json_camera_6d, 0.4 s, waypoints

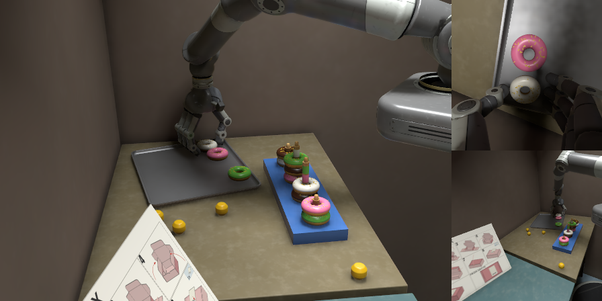R -61 -26 1546, 3 91 41, -86 23 -45, 70, tips 0 -47 175, 30 45 177, 0 46 178, -30 45 178. Camera 629, -3 -91 -40
{"arm": {"position": [-0.061, -0.026, 1.546], "rotation": [0.507, 0.337, -0.793, -0.861, 0.230, -0.453], "gripper": 0.070, "thumb": [0.000, -0.047, 0.175], "index": [0.030, 0.045, 0.177], "middle": [0.000, 0.046, 0.178], "ring": [-0.030, 0.045, 0.178]}}

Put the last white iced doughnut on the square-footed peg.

{"arm": {"position": [-0.060, -0.026, 1.546], "rotation": [0.508, 0.337, -0.793, -0.861, 0.231, -0.453], "gripper": 0.059, "thumb": [0.000, -0.041, 0.175], "index": [0.030, 0.039, 0.177], "middle": [0.000, 0.039, 0.178], "ring": [-0.030, 0.039, 0.178]}}
